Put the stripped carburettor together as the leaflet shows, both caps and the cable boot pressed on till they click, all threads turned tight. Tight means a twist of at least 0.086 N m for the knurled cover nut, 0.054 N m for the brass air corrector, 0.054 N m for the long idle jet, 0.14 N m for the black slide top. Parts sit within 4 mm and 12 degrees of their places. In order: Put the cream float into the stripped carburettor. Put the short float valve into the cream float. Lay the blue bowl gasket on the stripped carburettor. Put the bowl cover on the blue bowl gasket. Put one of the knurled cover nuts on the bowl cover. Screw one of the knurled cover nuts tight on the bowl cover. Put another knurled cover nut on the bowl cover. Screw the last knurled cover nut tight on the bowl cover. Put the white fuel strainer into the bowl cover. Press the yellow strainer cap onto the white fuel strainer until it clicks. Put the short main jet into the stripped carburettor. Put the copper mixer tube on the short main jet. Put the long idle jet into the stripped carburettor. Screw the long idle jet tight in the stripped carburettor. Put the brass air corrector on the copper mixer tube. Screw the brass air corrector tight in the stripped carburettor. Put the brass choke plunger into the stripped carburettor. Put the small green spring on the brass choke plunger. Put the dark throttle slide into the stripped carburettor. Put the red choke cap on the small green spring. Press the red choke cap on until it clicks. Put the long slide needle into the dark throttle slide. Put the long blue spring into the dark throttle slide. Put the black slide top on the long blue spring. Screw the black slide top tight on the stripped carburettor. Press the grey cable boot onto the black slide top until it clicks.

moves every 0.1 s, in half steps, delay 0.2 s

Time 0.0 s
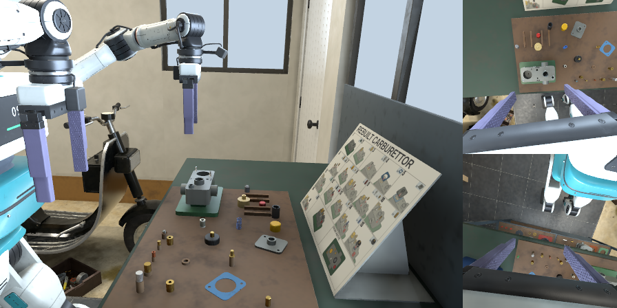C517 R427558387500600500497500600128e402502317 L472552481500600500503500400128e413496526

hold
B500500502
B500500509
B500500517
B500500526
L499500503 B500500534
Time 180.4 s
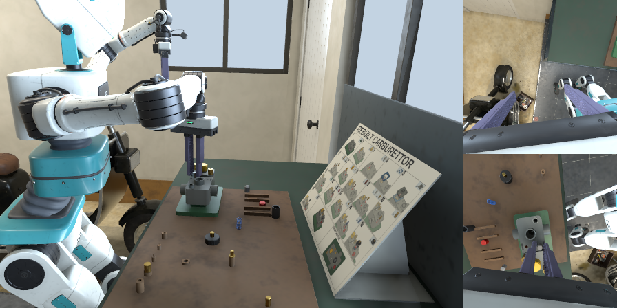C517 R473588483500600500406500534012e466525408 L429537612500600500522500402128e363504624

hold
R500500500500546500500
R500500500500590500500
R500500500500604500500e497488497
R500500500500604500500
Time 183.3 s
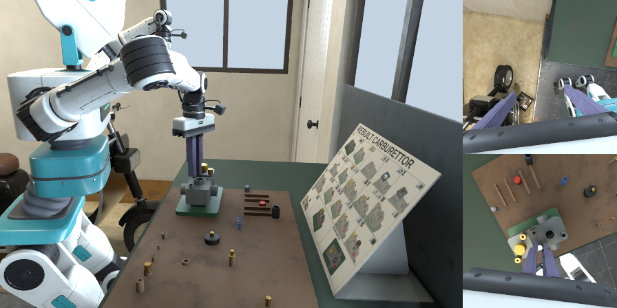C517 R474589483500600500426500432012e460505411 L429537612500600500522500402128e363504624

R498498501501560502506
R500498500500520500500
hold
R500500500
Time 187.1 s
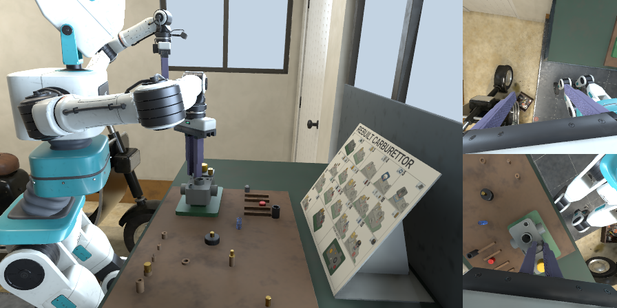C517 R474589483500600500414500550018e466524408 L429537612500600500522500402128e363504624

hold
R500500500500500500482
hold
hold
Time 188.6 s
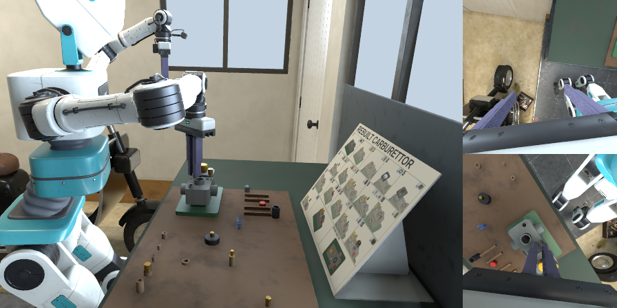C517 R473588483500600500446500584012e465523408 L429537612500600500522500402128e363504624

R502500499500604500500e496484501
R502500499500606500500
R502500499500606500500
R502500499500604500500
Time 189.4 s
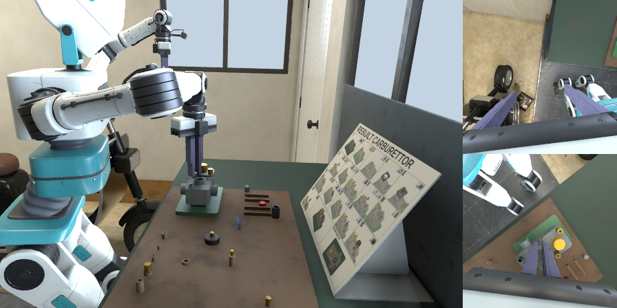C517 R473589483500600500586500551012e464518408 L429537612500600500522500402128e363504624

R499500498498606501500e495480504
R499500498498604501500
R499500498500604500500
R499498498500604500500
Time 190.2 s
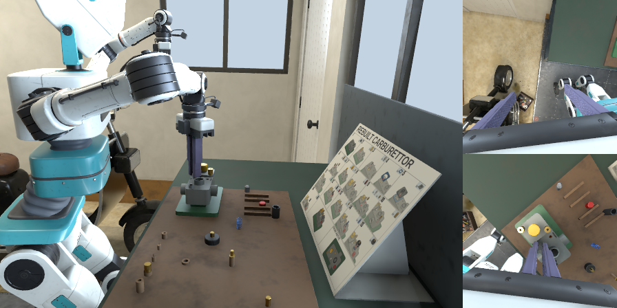C517 R474589483500600500547500412012e462511409 L429537612500600500522500402128e363504624

R497498499500604500500e493480505
R498498501500604500500
R498498501500604500500
R498498501501604502500e492478507
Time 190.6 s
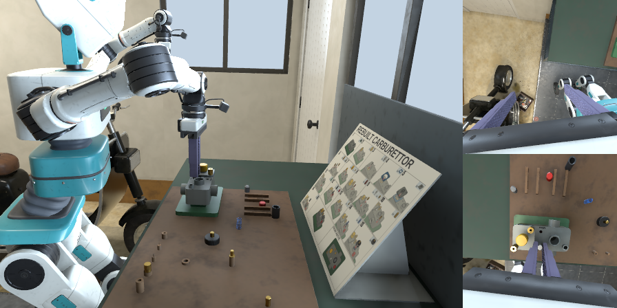C517 R474589483501600500468500405012e461507410 L429537612500600500522500402128e363504624

R498498501501604502500
R500498500500598500510
R500498500500560500506
hold
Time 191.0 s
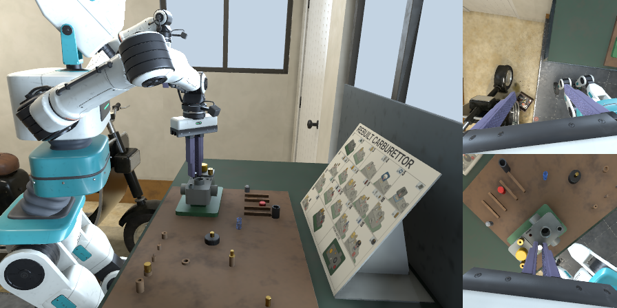C517 R474589483500600500410500457012e459503411 L429537612500600500522500402128e363504624

hold
hold
hold
hold
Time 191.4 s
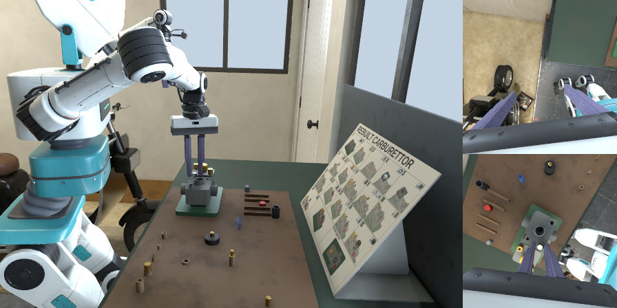C517 R474588483500600500404500473019e459502411 L429537612500600500522500402128e363504624

hold
R500500500500456500500
R500500500500412500500
R500502500500396500500e506516500
R500500500500396500500
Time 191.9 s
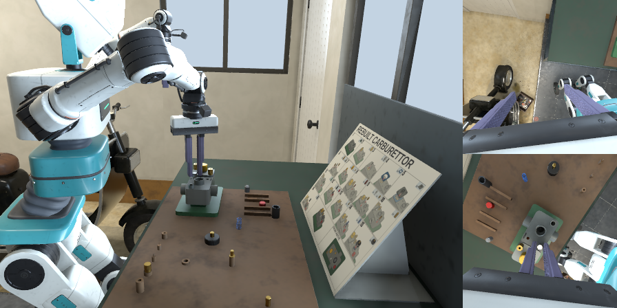C517 R474588483500600500413500451018e460505410 L429537612500600500522500402128e363504624

R498500501500396500500
R500500500500396500500
R500500500500394500500
R500500500500394500500e505514496
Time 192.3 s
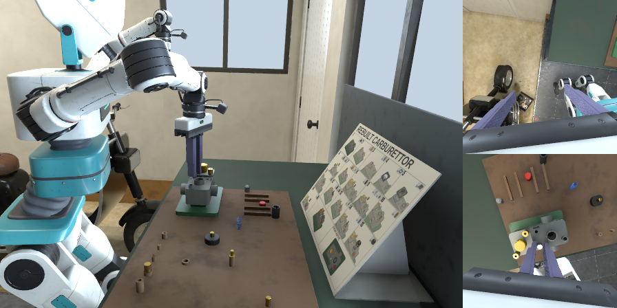C517 R473588483500600500475500403018e462509410 L429537612500600500522500402128e363504624

R500502500499396498500
R500500500499396498500
R500500500500396500500
R502500499501396502500e503514497
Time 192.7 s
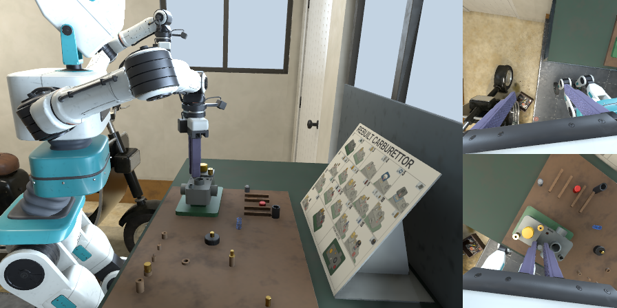C517 R473588483500600500553499415018e463512409 L429537612500600500522500402128e363504624

R500500500500396500500
R500500500500396500500
R500500500500396500500
R500500500500396500500e503512497
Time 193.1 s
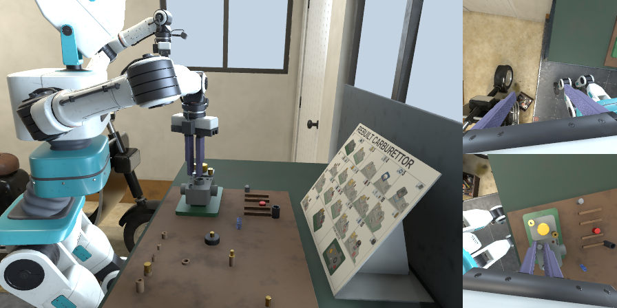C517 R473588483500600500598500479018e464516409 L429537612500600500522500402128e363504624

R500500500500394500500
R500500500500394500500
R500502500500396500500e502508499
R500500500500396500500
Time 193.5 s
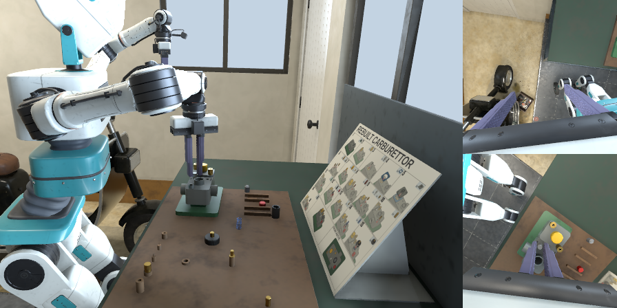C517 R474588483500600500582500557018e465519408 L429537612500600500522500402128e363504624

R500500500500396500500
R500500500500396500500
R500500500500396500500e502508499
R500500500499396498500
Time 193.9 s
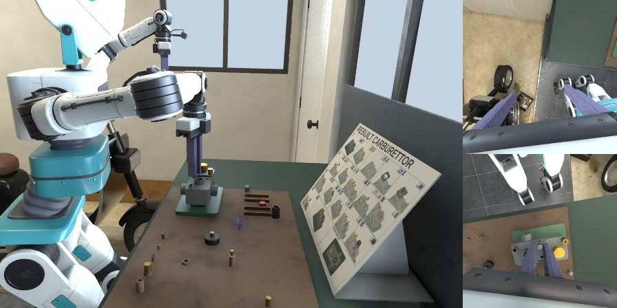C517 R474588483500600500516500599018e465522408 L429537612500600500522500402128e363504624

R500500500499396498500
R500500500498394501500
R500500500498394501500e503508501
R500500500500404500500
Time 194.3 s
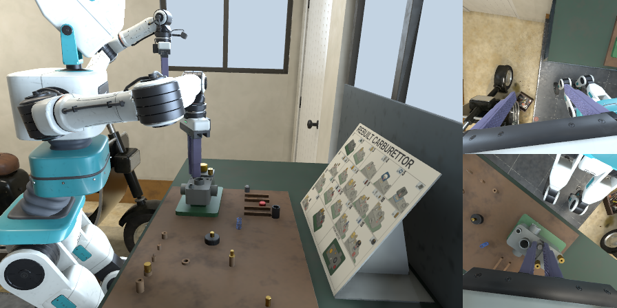C517 R474588483500600500440500580018e466524408 L429537612500600500522500402128e363504624

R500500500500442500500
R500502500500480500500
hold
R500500500500500500482
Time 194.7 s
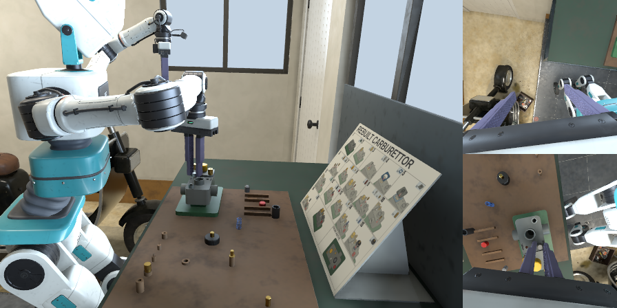C517 R474588483500600500406500535018e466525408 L429537612500600500522500402128e363504624

hold
hold
hold
hold
hold
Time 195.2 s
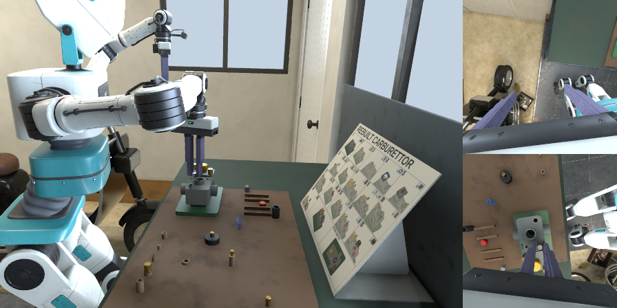C517 R474588483500600500406500534012e466526408 L429537612500600500522500402128e363504624

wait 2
R500500500500546500500
R500500500500590500500e497486497
R500500500500602500500
R500500500500604500500
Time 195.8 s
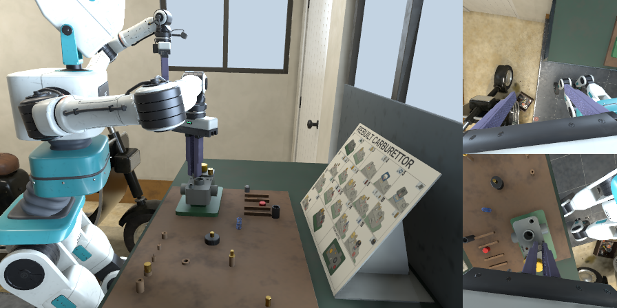C517 R474588483500600500423500564012e466524408 L429537612500600500522500402128e363504624

R500500500500606500500
R500500500500604500500e497484503
R500500500500604500500
R500500500500604500500
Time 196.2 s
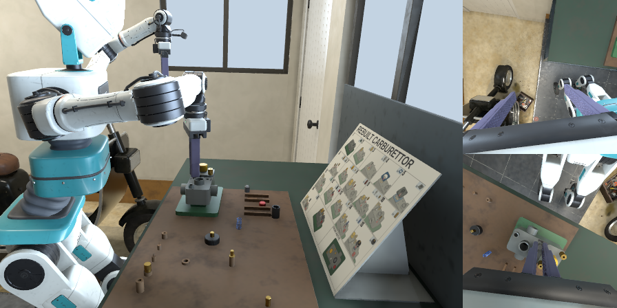C517 R473589483500600500493500600012e465522408 L429537612500600500522500402128e363504624

R500500500500604500500
R500498500500606500500e496484501
R500498500500606500500
R500498500500604500500
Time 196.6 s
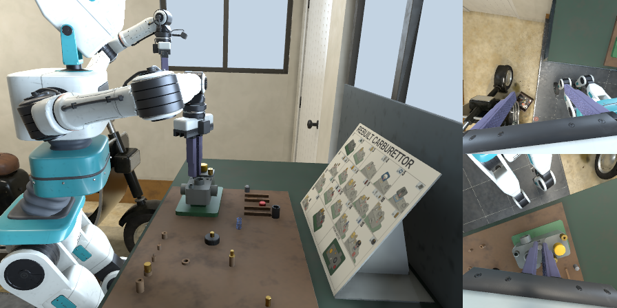C517 R474589483500600500567500574012e465519408 L429537612500600500522500402128e363504624

R500498500500604500500
R500498500500604500500e496484501
R500498500500604500500
R500498500500604500500
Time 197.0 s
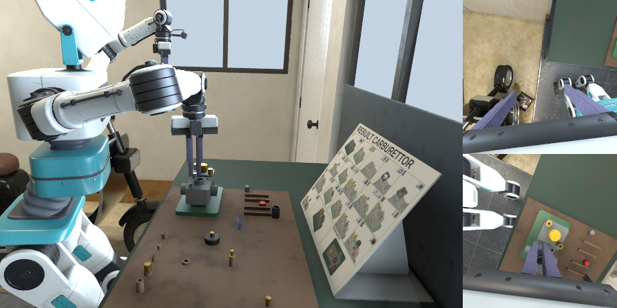C517 R474589483500600500600500503012e464516409 L429537612500600500522500402128e363504624

R500498500500604500500e494480500
R500498500500606500500
R500498500500606500500
R500498500500604500500
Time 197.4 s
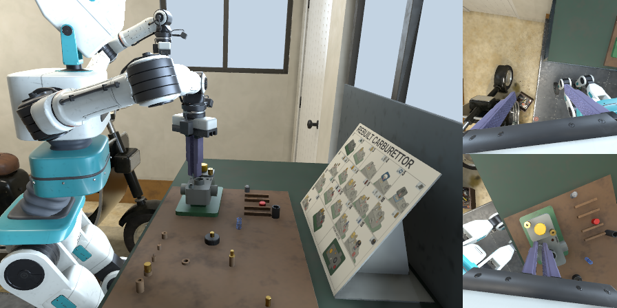C517 R474589483500600500571500429012e463513409 L429537612500600500522500402128e363504624

R500498500500604500500e494482502
R500498500500604500500
R500498500500604500500
R500498500500604500500e493478503
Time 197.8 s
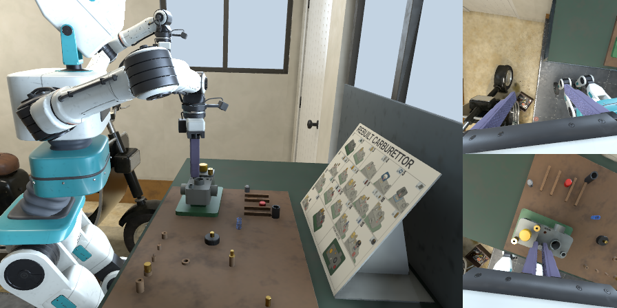C517 R474589483500600500498500400012e462510410 L429537612500600500522500402128e363504624

R500498500500604500500
R500498500500606500500
R500498500500606500500
R500498500500596500510
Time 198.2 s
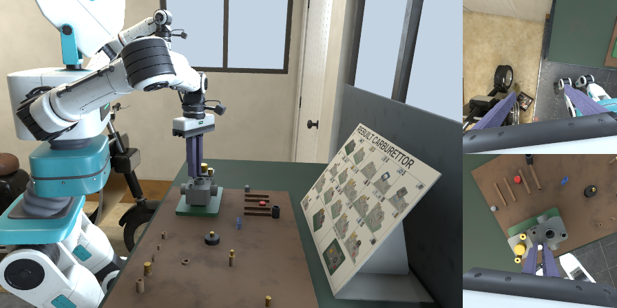C517 R474589483500600500426500433012e461505411 L429537612500600500522500402128e363504624

R500498500500560500506e493484505
hold
hold
hold
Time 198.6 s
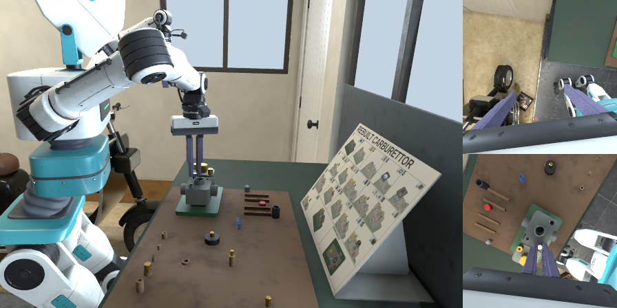C517 R474588483500600500404500474022e459502411 L429537612500600500522500402128e363504624

hold
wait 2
R500500500500454500500
R500500500500408500500
R500502500500394500500
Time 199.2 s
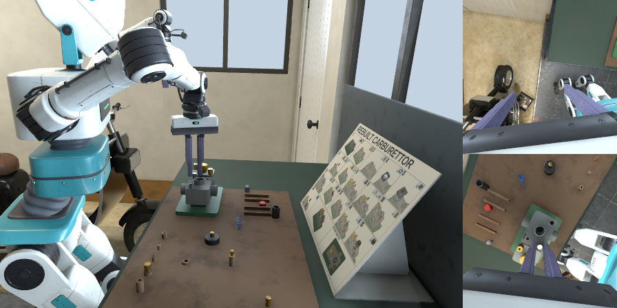C517 R474588483500600500405500468018e460503411 L429537612500600500522500402128e363504624

R500500500500392500500e505516496
R500500500500392500500
R500500500500394500500
R500500500500394500500
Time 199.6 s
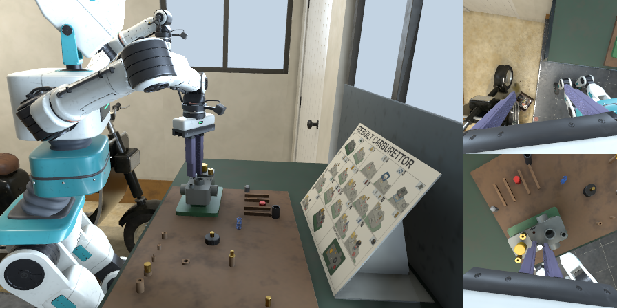C517 R474588483500600500458500409018e461508410 L429537612500600500522500402128e363504624

R500500500500392500500e505514496
R500500500502392499500
R500500500502392499500
R500500500500392500500
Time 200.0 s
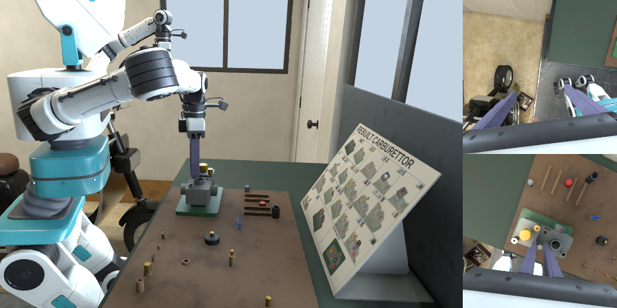C517 R474588483500600500539500408018e463512409 L429537612500600500522500402128e363504624

R500500500500392500500e504512500
R500500500500392500500
R499500498500394500500
R500500500500394500500
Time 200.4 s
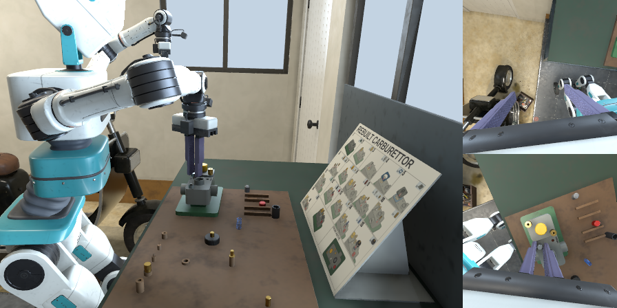C517 R474588483500600500594500467018e464515409 L429537612500600500522500402128e363504624

R500502500500392500500e503508501
R500500500500392500500
R500500500500392500500
R500500500500392500500
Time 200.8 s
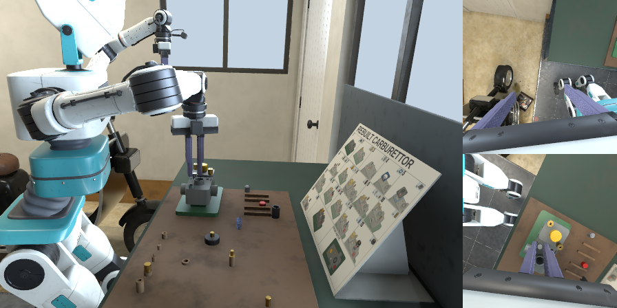C517 R474588483500600500588500547018e464518408 L429537612500600500522500402128e363504624

R500500500500392500500e502510499
R500500500500394500500
R500500500500394500500
R500500500500392500500e503508501
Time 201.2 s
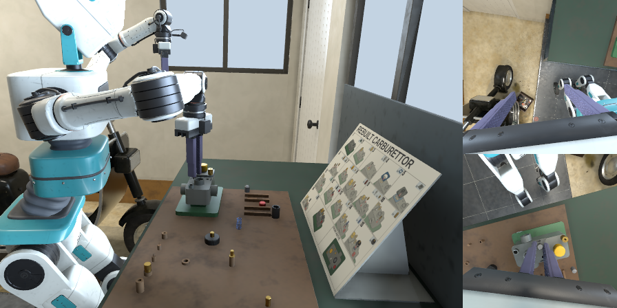C517 R473588483500600500524500597018e465521408 L429537612500600500522500402128e363504624

R500500500500392500500
R500500500499392498500
R500500500499400498500
R500502500500438500500
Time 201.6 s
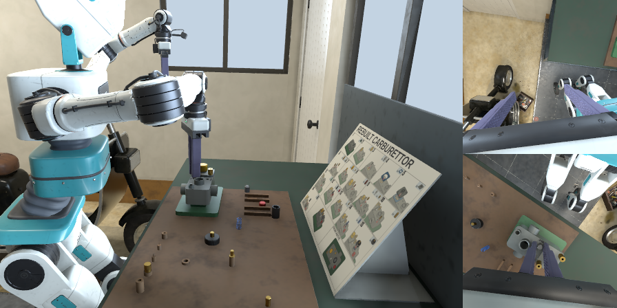C517 R474588483500600500445500583018e466524408 L429537612500600500522500402128e363504624

hold
R500500500
R500500500500500500482
hold
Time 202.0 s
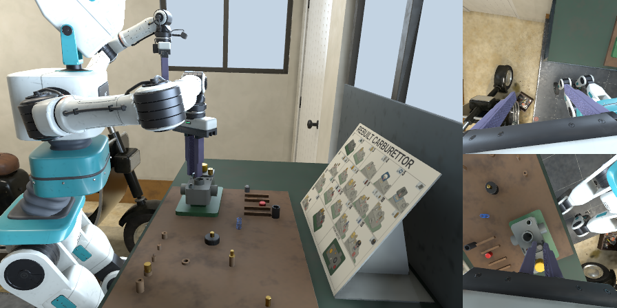C517 R474588483500600500418500557018e466525408 L429537612500600500522500402128e363504624

R500500500
hold
hold
hold
hold
